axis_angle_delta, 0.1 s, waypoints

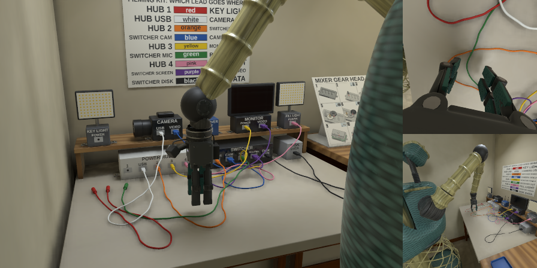R 602 -37 67, 0 0 -100, 87 -50 0, 50. Base. Camera 21 451 431, 73 -63 -26, -65 -76 -1

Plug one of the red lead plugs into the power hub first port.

position: -0.2 -0.2 -0.6; rotation: 0.00 0.00 1.00 4.3; gripper: 1.6
base: 0.0 0.0 0.0
